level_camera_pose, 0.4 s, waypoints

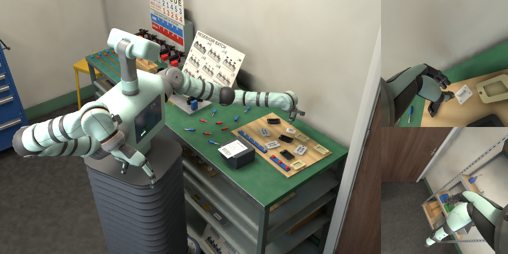R -176 780 809, 0 100 0, 88 0 -48, 81, tips 13 -10 103, 18 89 104, 3 90 105. L 445 1213 1623, -1 100 1, -44 0 -90, 15, tips 12 -25 105, 20 -53 105, 5 -53 105. Base. Camera 1284, -3 60 80, 100 4 0
R456695452500600500588500452081t500500500i500500500m500500500 L611803656499600501456500410015t500500500i500500500m500500500 B500500500

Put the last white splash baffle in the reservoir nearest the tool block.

L613806655500600500456500410015
